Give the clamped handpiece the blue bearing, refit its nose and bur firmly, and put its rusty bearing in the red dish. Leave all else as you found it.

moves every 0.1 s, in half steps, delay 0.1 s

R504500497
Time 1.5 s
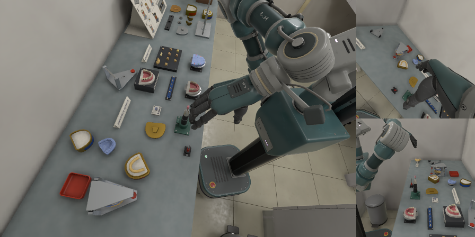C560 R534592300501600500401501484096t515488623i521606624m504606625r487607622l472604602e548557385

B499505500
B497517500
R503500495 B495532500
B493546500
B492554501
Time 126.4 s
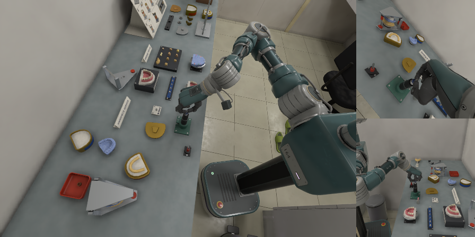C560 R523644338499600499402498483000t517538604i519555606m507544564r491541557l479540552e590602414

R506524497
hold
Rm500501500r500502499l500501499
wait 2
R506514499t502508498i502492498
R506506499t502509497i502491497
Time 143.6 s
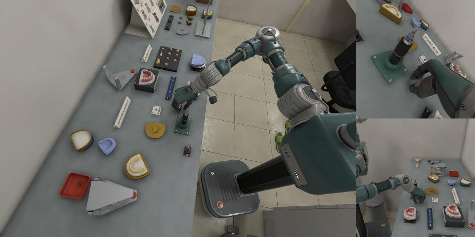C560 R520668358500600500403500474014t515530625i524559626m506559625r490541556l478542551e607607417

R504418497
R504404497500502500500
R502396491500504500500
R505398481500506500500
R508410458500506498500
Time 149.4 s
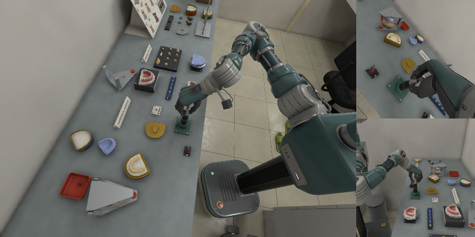C560 R523642337500600500401500483014t516530625i524559625m507559625r490543556l478542551e589602413

R502498500
hold
hold
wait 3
R504502499500510500500
R504502499498520500500
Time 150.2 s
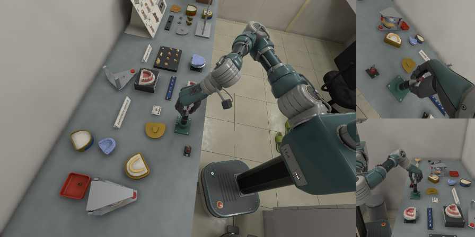C560 R523642337500600500401500483014t516530625i524559625m507559625r490543556l478542551e589602413

R504502499500532500500
R504502501500542500500
R504502499502548500500
R504502499502548500500
R504502499500540500500
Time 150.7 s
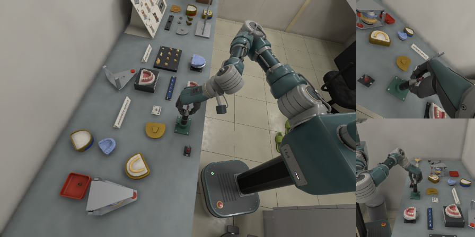C560 R523642338500600499401500513014t516530625i524559625m507559625r490543556l478542551e582600411

R504502499500528500500
R504502499500514498500
R504502499502506498500
hold
hold
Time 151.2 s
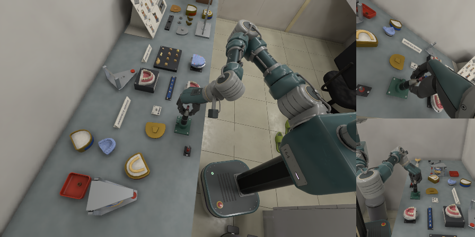C560 R523642338500600499406500534014t516530625i524559625m507559625r490543556l478542551e575599407

R502498498500500500500m499494497
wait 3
R504500499t500513496i498493497m500495498
Rt500506499i499497499m500498499
R502502500t500499500i500501500m500501500
Rt500499500
Rt500498500i500502500m500502500
Rt500498500i500502500m500502500
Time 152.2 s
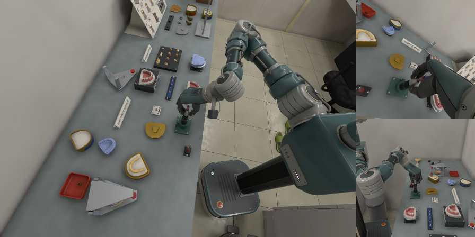C560 R523642338500600499406500535017t516528625i524561625m506560625r490543556l478542551e575599407

Rt500496500i500505500m500505500
Rt500492499i500510500m500510500r500497503l500500503
Rt500488499i500515500m500515500r500498506l501498505
Rt499485499i499517500m500517500r500499505l501497506
Rt499484500i499517500m500518500r500500503l501498504
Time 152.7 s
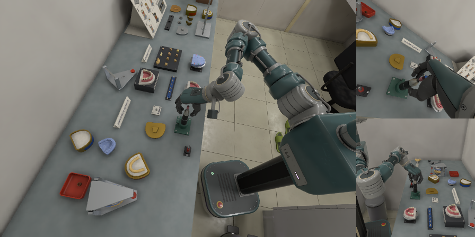C560 R523642338500600499406500535036t516520624i524571625m506571625r490540559l478541554e575599407

Rt500486500i500515500m500515500r500500502l500500502
Rm500510500r500500502l500500502
Rr500500502
R504500499t500499500i500501500r500500502
Rr500500502
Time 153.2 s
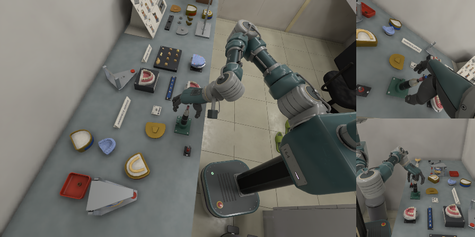C560 R523642338500600499406500535075t515501624i524592626m507592625r490540564l478539559e575599407

hold
R500498498
hold
R498498498
R498500498
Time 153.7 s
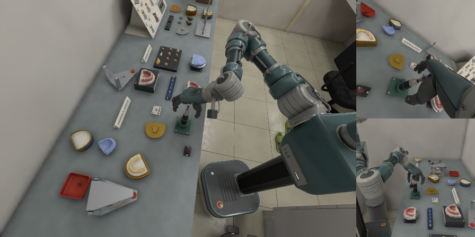C560 R522642338500600499406500535076t515501624i524592626m507592625r490540566l478539559e575599407

R498500498
R496498501
R496498501
R496498501
R496500499
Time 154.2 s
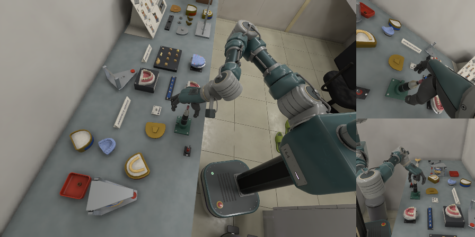C560 R521642338500600499406500535076t515501624i524592626m507592625r490540566l478539559e575599407

R494500499
R494498499
R494498501
R494498501
R494500499
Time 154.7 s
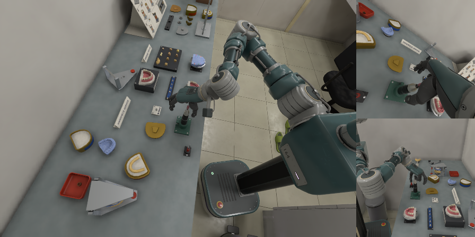C560 R519642339500600500406500535076t515501624i524592626m507592625r490540566l478539559e574599407

R484500493
R473498489
R469498496
R469498510
R469498520
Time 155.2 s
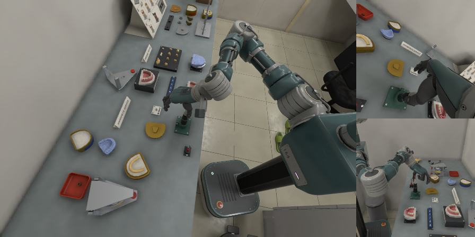C560 R512642338500600500406500534079t517498624i524592626m507592625r490540566l478539559e571598405

R470498526t496505501
R487500531t492506501
R509500535t491504500
R526498520t497501500
R532498496t501499500
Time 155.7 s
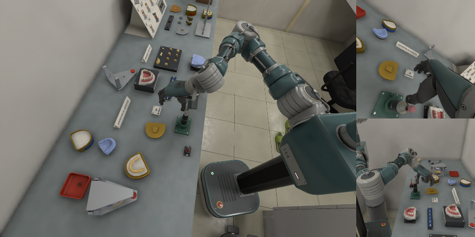C560 R509642346500600499406500535074t513503625i524592626m507592625r490540566l478539559e575600407

R530500478
R529500472
R527500470t505496500
R521500470t508496500
R501500473t508498500
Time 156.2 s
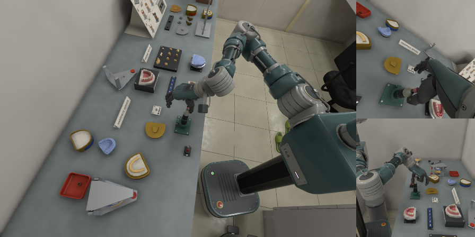C560 R516642341500600499406500534077t512501624i524592626m507592625r490540566l478539559e576600408

R484498481t503500500e479488486
R475498495t499501500
R473498509
R471500520
R470500526t496504500
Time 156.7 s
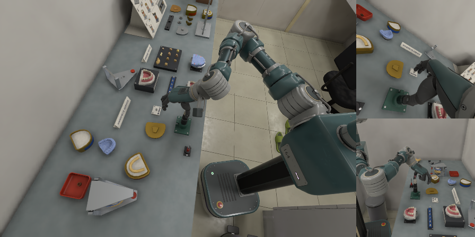C560 R511642339500600499406500535080t520497624i524592626m507592625r490540566l478539559e571598405

R485500531t492505500
R509500535t491504500
R526498520t496501500
R532498496t500499500
R530498478t502499500
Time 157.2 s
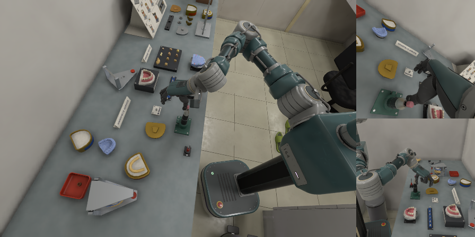C560 R511642345500600499406500535075t513503624i524592626m507592625r490540566l478539559e577600408

R529498472t502499500
R525500471t505497500
R519500470t508497501
R501500473t508499501
R486498480t504500500
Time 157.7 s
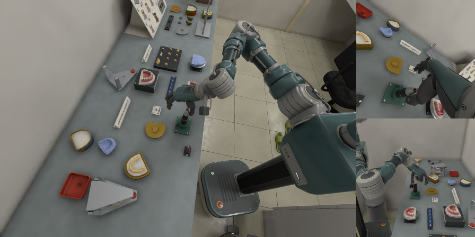C560 R516642339500600500406500534077t515500625i524592626m507592625r490540566l478539559e575599407

R475498495t499501500
R473498509
R471498520t497501500
R470498524t495504500
R479500520t492505500
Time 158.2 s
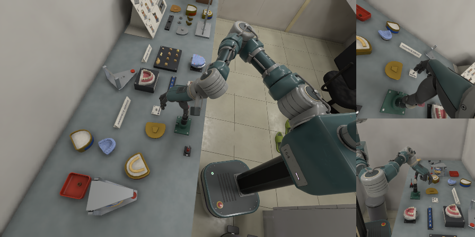C560 R509642340500600499406500535078t521499624i524592626m507592625r490540566l478539559e571599405

Rt491503500
Rt498501500
Rt501499500
Rt502499500
hold
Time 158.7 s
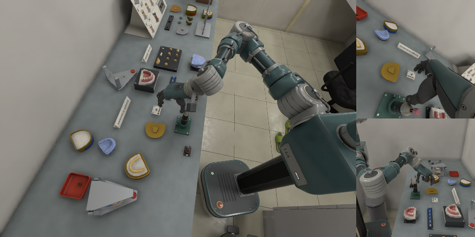C560 R507642342500600500406500535075t514502624i524592626m507592625r490540566l478539559e572599406

R502498498
R501498496
hold
hold
hold
R511500514
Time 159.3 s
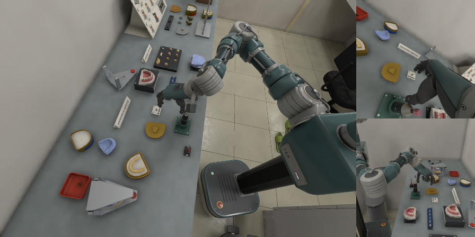C560 R507642342500600500406500535075t515502624i524592626m507592625r490540566l478539559e572599405

R519500527
R528498517
R531498494
R530498476
R529500470t502497500
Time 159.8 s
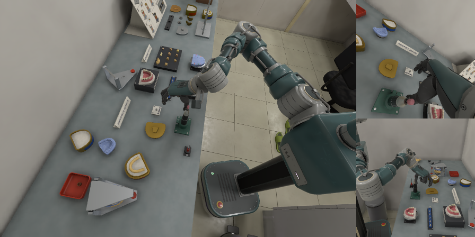C560 R511642345500600500406500535073t513504625i524592626m507592625r490540566l478539559e577600408

R527500469t506495500
R518500468t509496500e486492492
R497500472t508498500e482486491
R480498481t502500500e479492488
R473498499t499501500
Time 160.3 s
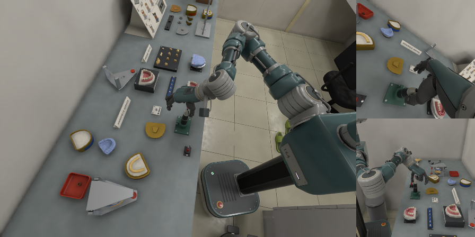C560 R516642338500600499406500534077t517500624i524592626m507592625r490540566l478539559e573598406

R474498513t498502500
R473498521t498502500
R472500526t495504501
R490500532t492503500
R512500532t492502500
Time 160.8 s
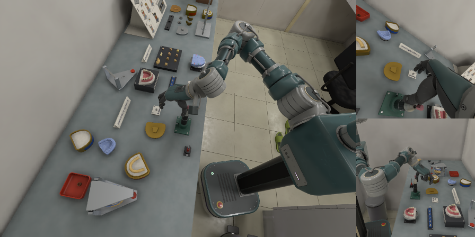C560 R508642341500600500406500535077t520501624i524592626m507592625r490540566l478539559e572599405

R527498513t498500500
R531498490t501499500
R530500478
R529500472t503498500
R527500469t506496500
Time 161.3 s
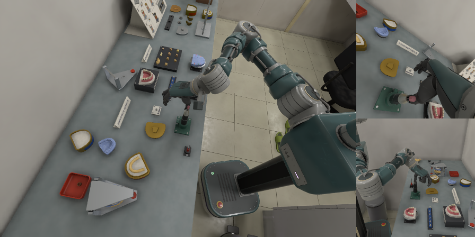C560 R513642344500600500406500535073t510505624i524592626m507592625r490540566l478539559e577600408

R516500468t509496500
R497500474t508499500
R483498483t502500500
R475498499t498501500
R472498511
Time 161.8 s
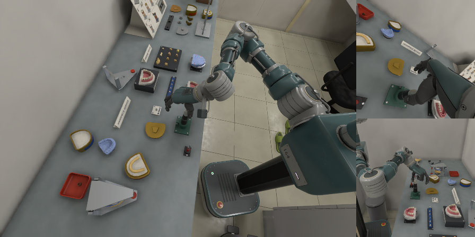C560 R514642337500600500406500534077t518500624i524592626m507592625r490540566l478539559e571599405

R471498520
R472500526t495504501
R490500532t493504501
R513500534t492503500
R527498515t498501500
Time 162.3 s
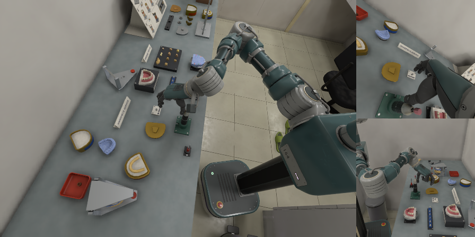C560 R507643343500600500406500535076t516501625i524592626m507592625r490540566l478539559e573600406

R531498492t501499500
R530500476e502492502
R529500472
R527500469t506496500
R516500468t509497500
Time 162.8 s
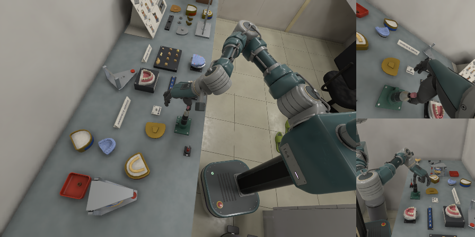C560 R514642343500600499406500534074t509503625i524592626m507592625r490540566l478539559e576599408

R497500472t508499500
R483500483t502500500
R475498499t498501500
R472498513
R471498520
